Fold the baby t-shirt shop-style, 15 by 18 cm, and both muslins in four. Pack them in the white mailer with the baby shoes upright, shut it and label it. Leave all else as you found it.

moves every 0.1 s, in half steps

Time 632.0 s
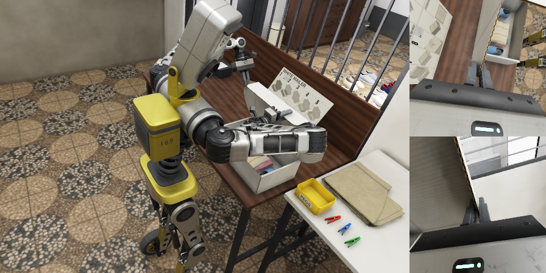C540 R605674505586486550489401492008e598646428 L570692587529582451413501450008e488646584

R500510500518500470500e499558504
R500510500518500470500e496558505
R502510501518500470500e493556505
R502510501516500472500e492552503
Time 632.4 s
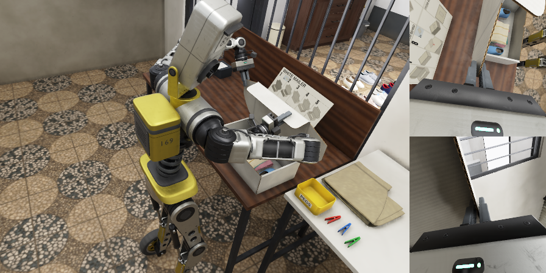C540 R605675505581465547471406481008e597658429 L570692587529582451413501450008e488645584

R500510500515500473500e492544503
R500506500510500482500e493532502
hold
hold
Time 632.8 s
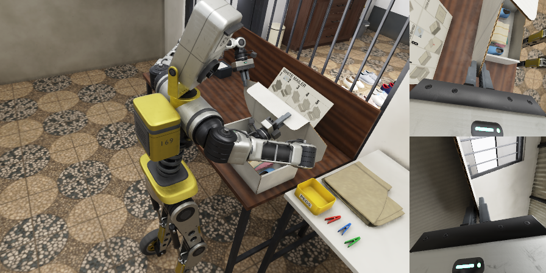C540 R605676505576452544459412475008e596664429 L570692587529582451413501450008e488645584

R494506495500500500526
R485510490500500500539e498516490
R475510483493500508500e497522479
R467506480488500516514e498522469
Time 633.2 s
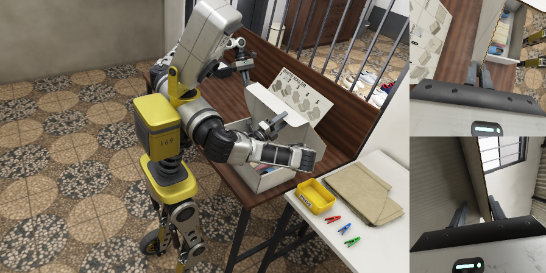C540 R602678503577455545461411477047e595667427 L570692587529582451413501450008e488646584

R463504479487498521500e498520466
R464504477487498521500e496522465
R472498468487500518500e494522458
R480490459490500515500e495514451
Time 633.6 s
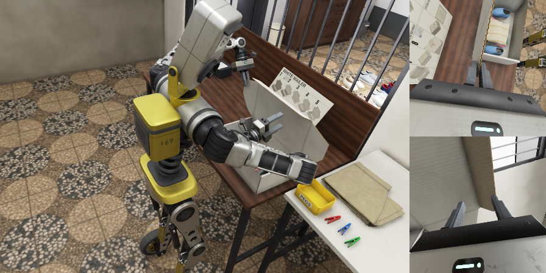C540 R595678496583474549477404487060e595671418 L570692587529582451413501450008e488646584

R483484456493500515500e494512449
R484484460493500515500e491514452
R490490475
hold
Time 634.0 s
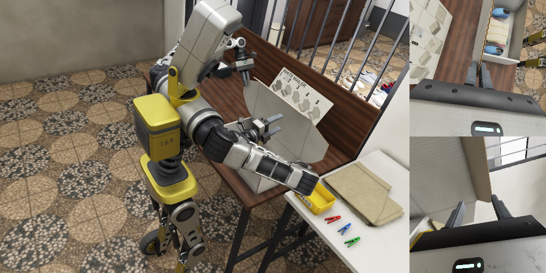C540 R592675489584483551485402491060e594674409 L570692587529582451413501450008e488646584

hold
hold
R526512485495498509500e492498454
R550524469490496518497e487486412
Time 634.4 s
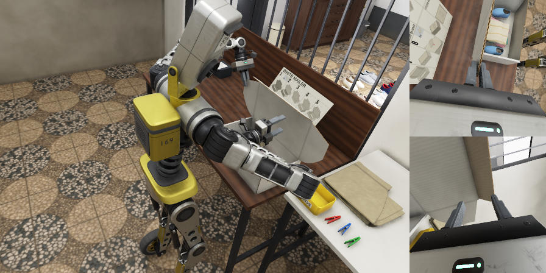C540 R596677488585488552489401494059e593673405 L570692587529582451413501450008e488645584

R560530462489494519500
R557530465489494519500
R557528465489494519500
R555526463487494521500
